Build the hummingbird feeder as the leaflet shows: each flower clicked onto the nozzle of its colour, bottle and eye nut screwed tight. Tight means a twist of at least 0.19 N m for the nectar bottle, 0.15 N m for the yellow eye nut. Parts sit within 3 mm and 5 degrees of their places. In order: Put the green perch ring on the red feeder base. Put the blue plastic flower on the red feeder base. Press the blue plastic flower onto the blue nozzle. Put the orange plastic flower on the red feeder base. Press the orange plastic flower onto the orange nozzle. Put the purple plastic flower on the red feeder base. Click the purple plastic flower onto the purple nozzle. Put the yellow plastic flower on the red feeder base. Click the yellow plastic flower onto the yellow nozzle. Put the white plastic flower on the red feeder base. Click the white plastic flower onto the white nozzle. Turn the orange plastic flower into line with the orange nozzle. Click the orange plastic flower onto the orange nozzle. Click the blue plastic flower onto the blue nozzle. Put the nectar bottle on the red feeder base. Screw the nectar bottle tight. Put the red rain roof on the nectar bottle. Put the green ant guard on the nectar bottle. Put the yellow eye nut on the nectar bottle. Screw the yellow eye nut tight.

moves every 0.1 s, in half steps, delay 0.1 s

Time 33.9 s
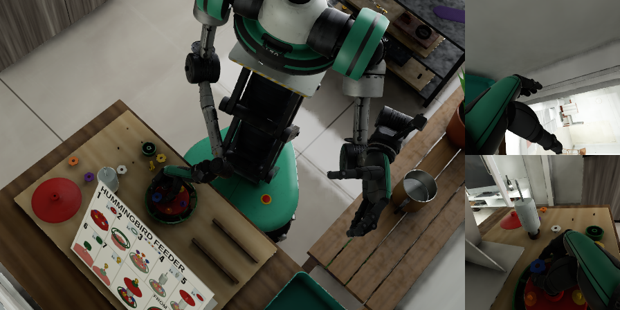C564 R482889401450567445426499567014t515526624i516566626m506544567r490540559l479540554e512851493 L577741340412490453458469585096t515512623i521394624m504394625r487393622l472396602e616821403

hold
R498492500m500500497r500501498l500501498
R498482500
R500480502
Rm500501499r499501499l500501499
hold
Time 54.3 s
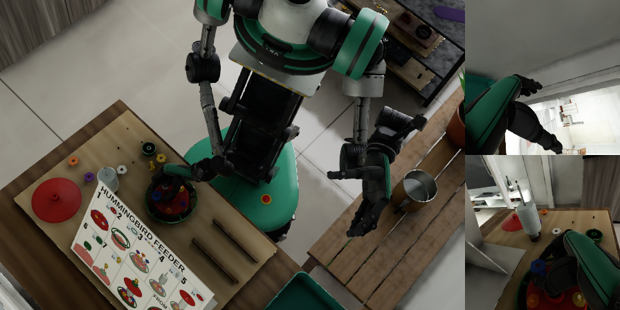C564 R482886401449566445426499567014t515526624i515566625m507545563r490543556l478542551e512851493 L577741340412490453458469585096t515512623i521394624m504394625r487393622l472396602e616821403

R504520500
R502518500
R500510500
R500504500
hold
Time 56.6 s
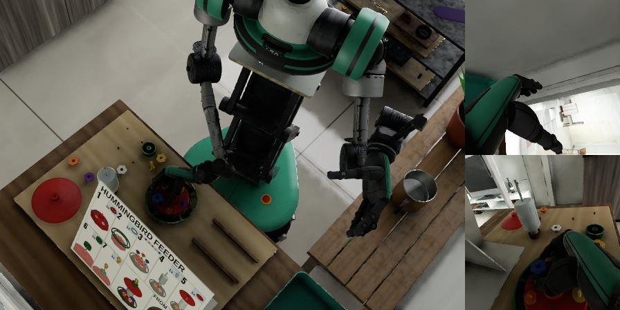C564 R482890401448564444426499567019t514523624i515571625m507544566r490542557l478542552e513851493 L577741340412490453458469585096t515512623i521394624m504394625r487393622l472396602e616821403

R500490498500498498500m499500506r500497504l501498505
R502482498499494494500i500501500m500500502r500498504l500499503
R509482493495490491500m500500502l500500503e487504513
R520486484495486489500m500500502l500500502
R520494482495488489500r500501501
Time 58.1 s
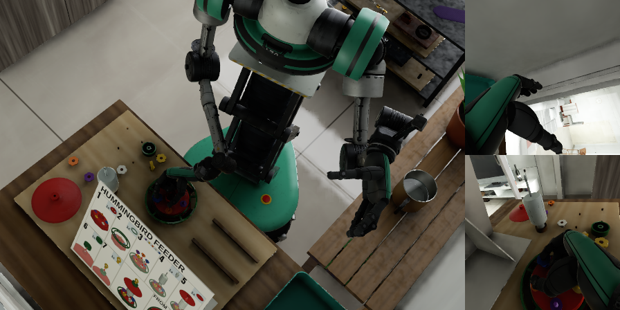C564 R485886399457566439421505561021t515522624i515572626m506543574r490540566l479539559e511852495 L577741340412490453458469585096t515512623i521394624m504394625r487393622l472396602e616821403

R484520515505512507500i501500499
R493522505505510507500
hold
R500502500
hold
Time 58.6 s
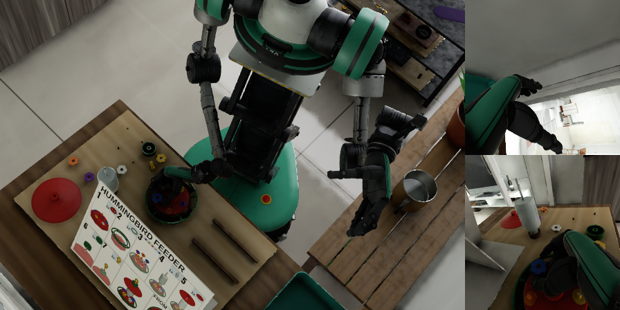C564 R482890401449566445426499567021t515522624i515572625m506543574r490540566l479539559e513851493 L577741340412490453458469585096t515512623i521394624m504394625r487393622l472396602e616821403

R500500502
hold
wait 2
R498500500
hold
hold
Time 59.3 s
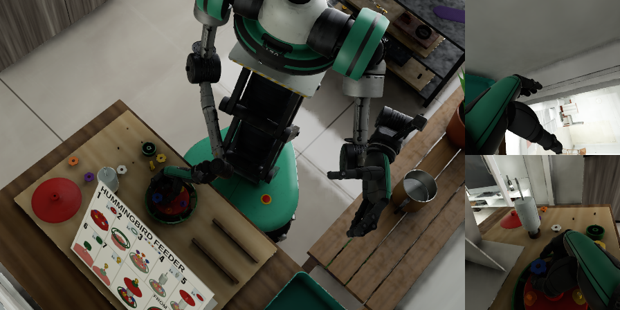C564 R482890401450566445426499567021t515522624i515572625m506543574r490540566l479539559e512851493 L577741340412490453458469585096t515512623i521394624m504394625r487393622l472396602e616821403

hold
Rt500503500i500497500
hold
Rt500503500i500497500
Rt500498500i500497500
Ri500497500
Ri500496500
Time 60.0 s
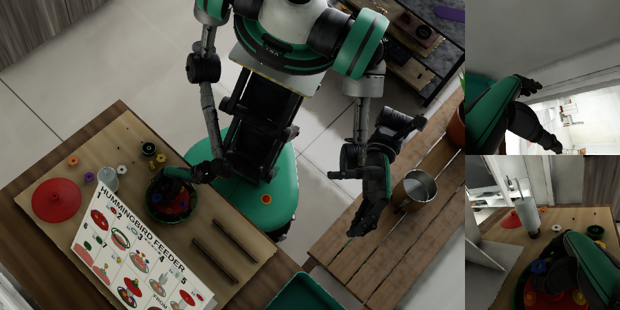C564 R482890401450566445426499567018t515523624i516568625m506543574r490540566l479539559e512851493 L577741340412490453458469585096t515512623i521394624m504394625r487393622l472396602e616821403

hold
Ri500496500
Rt500503500i500498499
Rt501510499i501492498m500500498r500501498l500501499
Rt501516497i502486496m500500497r500500497l501500497
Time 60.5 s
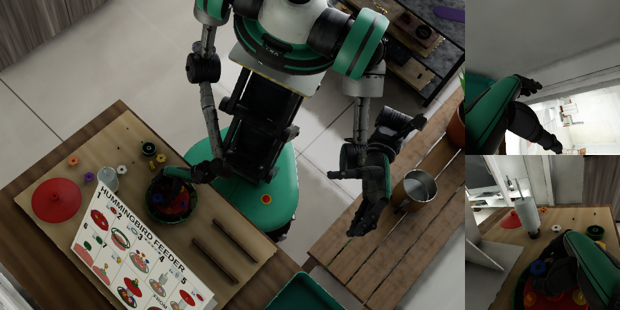C564 R482890401449566445426499567017t515522624i516566625m506543574r490540566l479539559e512851493 L577741340412490453458469585096t515512623i521394624m504394625r487393622l472396602e616821403

Rt501516496i502485495m500500497r500500497l501500497
R500498500t501516496i502483495m500500497r500500497l501500497
R502494500t501516496m500500497r500500497
R502492500i502484495m500500497r500500497l500500498
Rm500500497r500500497l500500498
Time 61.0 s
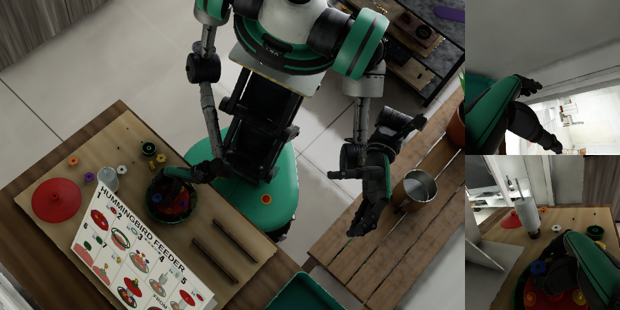C564 R482889401449566445426499567015t515524624i515564625m506544569r491540561l479539555e512851493 L577741340412490453458469585096t515512623i521394624m504394625r487393622l472396602e616821403

R500498500
Rm500500497r500501498l500501498
hold
Rm500500497r499501498
R500500500t501512497i502488496
R500502500t500504499i500496499m500500501r500500501
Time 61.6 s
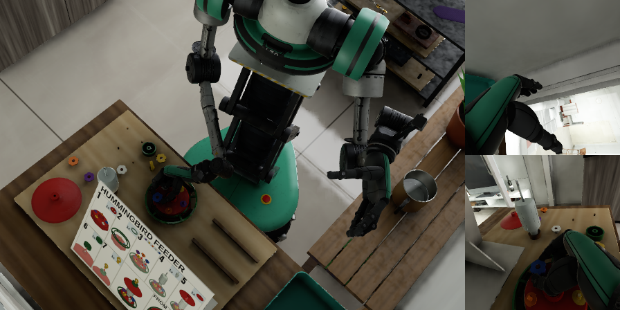C564 R482889401450566445426499567015t515524624i515564625m507544564r490541557l479540552e512851493 L577741340412490453458469585096t515512623i521394624m504394625r487393622l472396602e616821403

R500504500t500499500i500501500
R504500502t500499500i500501500
R505490509t500498500i500501500
R512472523t500498500i500502500
R512458543t500495500i500507500m500500502r500500501l500500502e486512541
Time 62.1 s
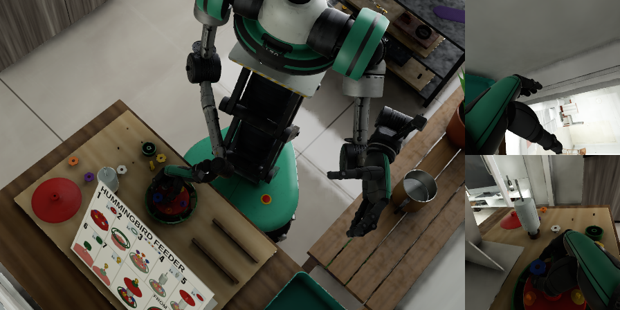C564 R482888403450566445426499567018t515522624i515567625m507544565r491541558l479540552e512852496 L577741340412490453458469585096t515512623i521394624m504394625r487393622l472396602e616821403

R495470572t500496500i500507500m500501504r500500502
R471492594t500498500m500500506l500499505
R444504599500500498500i500502500m500500506r500500502
R427504589r500500502l500499504e480502599
R413502572m500500502e500500584
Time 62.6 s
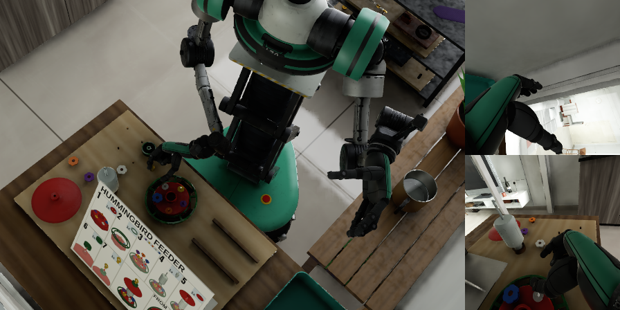C564 R476884423451567444425500566025t514518624i515574625m507544572r491541561l478539557e505855518 L577741340412490453458469586096t515512623i521394624m504394625r487393622l472396602e616821403

R402502559r500500502e491494567
R396502552m500500501l501500501e468488555
R393502546r499500502e455484546
R390506535498500500500r499500502e455484532
R387510523r500500502e456484518
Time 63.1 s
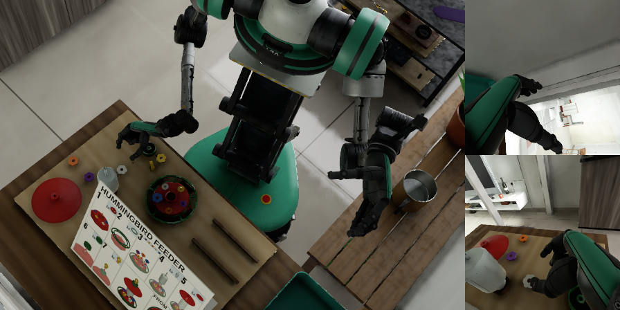C564 R449884437451567444425500566026t514518624i515574625m507544574r490541564l479539559e498852532 L577741340412490453458469585096t515512623i521394624m504394625r487393622l472396602e616821403

R387516509r500500502e456484498
R390518499e457486484
R404518495e464490478
R424516494e472492479
R458508498
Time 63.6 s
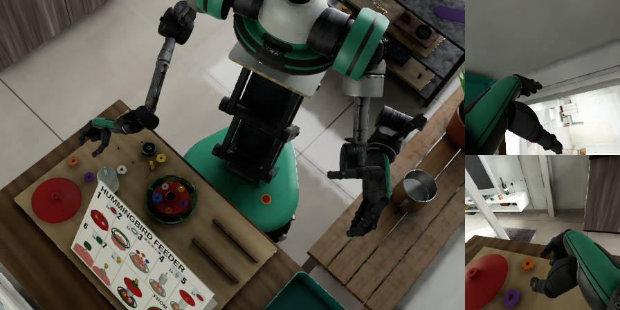C564 R424888439451566444425500566026t514518624i515574625m507544574r490540566l479539559e489849530 L577741340412490453458469585096t515512623i521394624m504394625r487393622l472396602e616821403

R486500499
R500500500
R502500500
hold
hold
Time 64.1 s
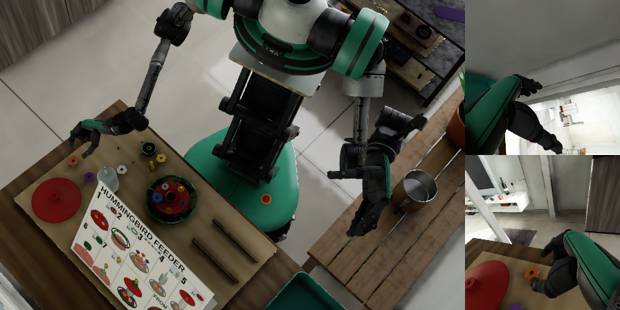C564 R418889438451566444425500566026t514518624i515574625m507544574r490540566l479539559e487848528 L577741340412490453458469585096t515512623i521394624m504394625r487393622l472396602e616821403

R493520489
R484538478
R482542474
R486534481
R491520489
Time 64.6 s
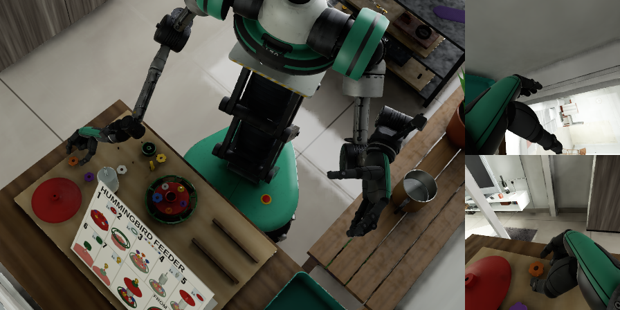C564 R415897434451566444425500566026t514518624i515574625m507544574r490540566l479539559e487849521 L577741340412490453458469585096t515512623i521394624m504394625r487393622l472396602e616821403

hold
hold
hold
Rt501502500i500498500
Rt501505500i500495500
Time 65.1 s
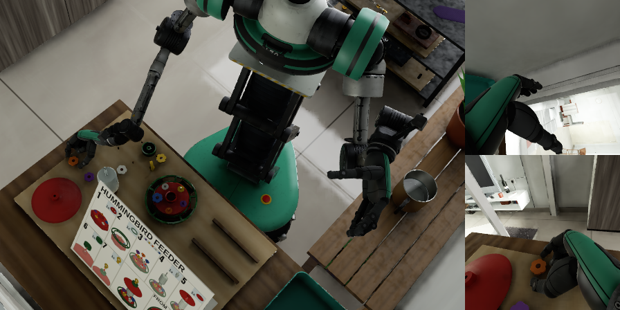C564 R414898433451566444425501566025t515519624i515574625m507544574r490540566l479539559e487849520 L577741340412490453458469585096t515512623i521394624m504394625r487393622l472396602e616821403

hold
Rt500504500i500495500
Rt500503500i500495500
Rt500503500
Rt500503500i500495500
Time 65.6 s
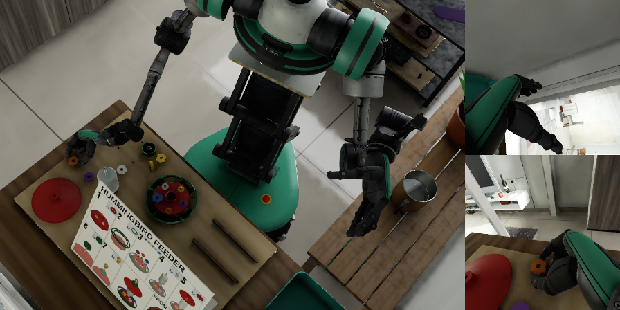C564 R414898433451566444425501566016t515524624i515567626m507544574r490540566l479539559e487849520 L577741340412490453458469585096t515512623i521394624m504394625r487393622l472396602e616821403

Rt500504499i501495499r500500499
Rt501511498i502489497m500500497r500500497l500500498
Rt501517496i502484495l501500497
R502496500m500500497r500500497
R508474501t501518495i502484495m500500497r500500497l501501497
R520452502500498500500m500500497
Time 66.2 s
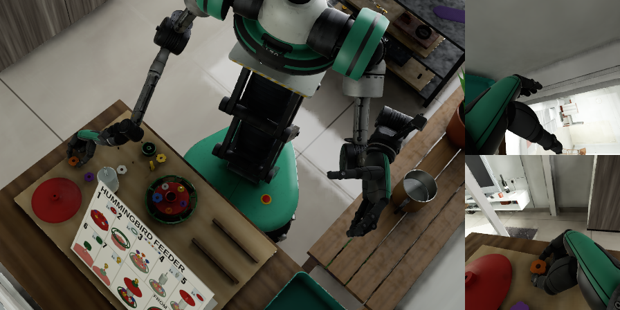C564 R415898433451566444425501566014t515525624i515565625m507544571r490540563l479539557e488849521 L577741340412490453458469585096t515512623i521394624m504394625r487393622l472396602e616821403

R546442503500494500500m500500497r500500497l500500498e503498534
R574444501500490500500i502483495m500500497l500500498e510500541
R588446501500488500500m500500497r500501497l500500498e516502540
R591450499500488500500e519504532
R593456491500486500500i503483495m500500497r500501498l500501498e520504522
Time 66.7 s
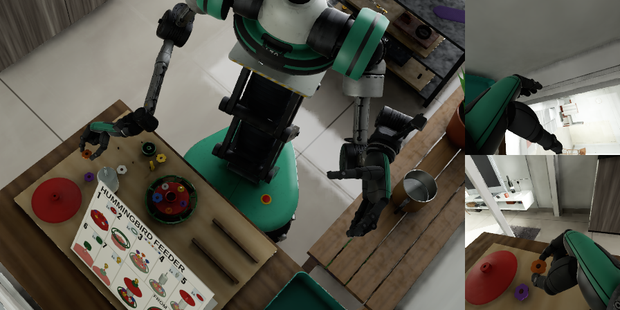C564 R431883434455567440421501561014t515526624i515566625m507544566r490541558l479540553e490849531 L577741340412490453458469585096t515512623i521394624m504394625r487393622l472396602e616821403

R596462481500484500500e521506512
R597472471500484500500e520508500
R596482465500484500500m500501499r499501499l500501499e521510488
R595490457500482500500e524512480
R593496451500480500500e525512474
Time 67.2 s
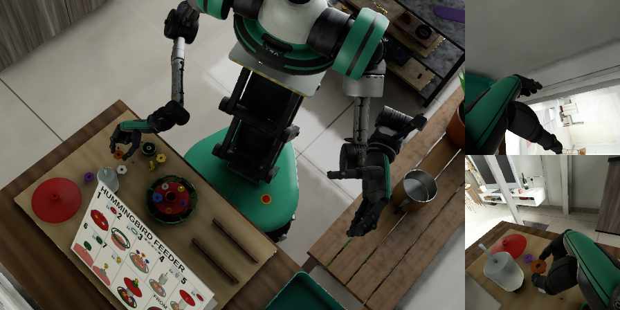C564 R456875427464567435413500549014t515526624i515566625m507544563r490542557l478541551e496852530 L577741340412490453458469585096t515512623i521394624m504394625r487393622l472396602e616821403

R591502449500480500500e525512470
R588504446500482500500e523510466
R580510440498482500500e522508458
R571518429498480500500
R556526419500480500500
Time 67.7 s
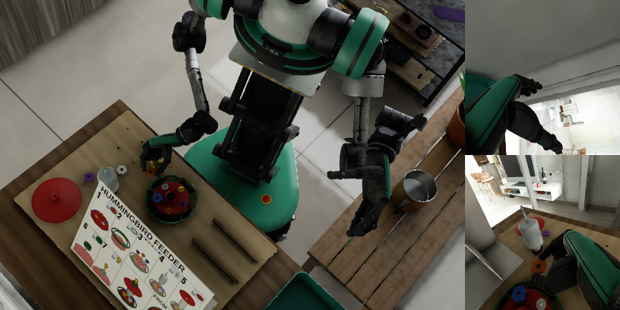C564 R480876412475566430406500534014t515526624i515566625m507545563r490542556l478541551e503854519 L577741340412490453458469585096t515512623i521394624m504394625r487393622l472396602e616821403

R544532416500482500500e503498434
R533530427500486498500e484492438
R524526442500488498500e489492451
R511514467
hold
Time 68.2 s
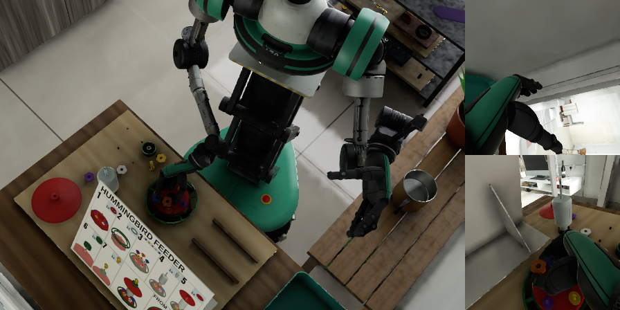C564 R490884393484567427402500521014t515526624i515566625m507545563r490542556l478541551e503853505 L577741340412490453458469585096t515512623i521394624m504394625r487393622l472396602e616821403

hold
hold
hold
hold
R500514500500500502500
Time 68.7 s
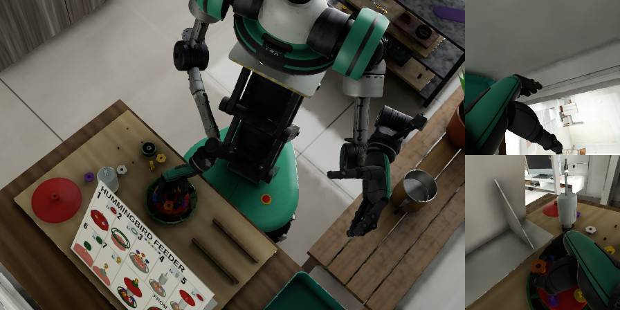C564 R490884393485567427402500521014t515526624i515566625m507545563r490542556l478541551e503853505 L577741340412490453458469585096t515512623i521394624m504394625r487393622l472396602e616821403

R500526500
R500528500500500502500
R500522500
R500514500
hold
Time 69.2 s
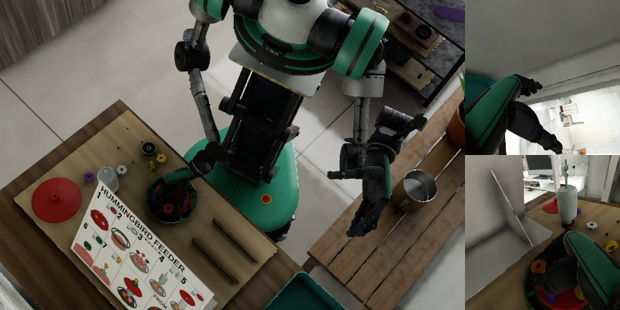C564 R490890393484566427402499521014t515526624i515566625m507545563r490542556l478541551e504853505 L577741340412490453458469585096t515512623i521394624m504394625r487393622l472396602e616821403

hold
hold
Rt501508498i501491498
R500498500t500501500i500499500
Rt500499500i500501500
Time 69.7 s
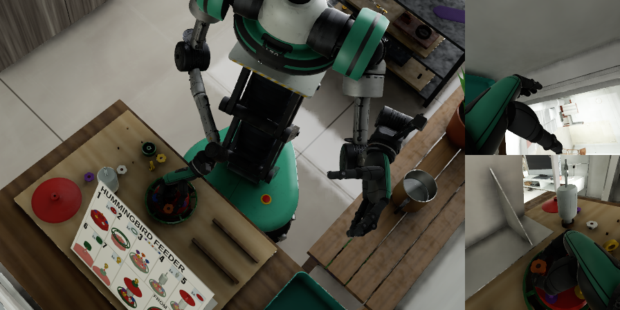C564 R490890393484566427402499521016t515525624i515567626m507545563r490542556l478541551e504853505 L577741340412490453458469585096t515512623i521394624m504394625r487393622l472396602e616821403

Rt500499500i500502500
Rt500498500i500502500
Rt500498500i500502500
Rt500497500i500502500
Rt500499500i500503500m500499504r500499502l500499502
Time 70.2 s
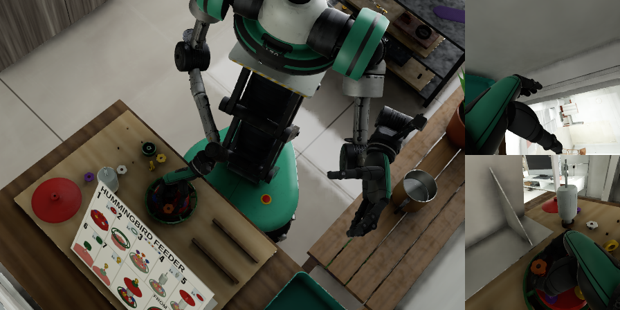C564 R490890393484566427402499521020t515522624i515570626m507545563r490542556l478541551e504853505 L577741340412490453458469585096t515512623i521394624m504394625r487393622l472396602e616821403

Rm500499506r500498506l501498505
Rm500500506l500499504
R500498500m499500506
R500496500m499500505r500500502l500500502
R502490500500498498500m500500502r500500502
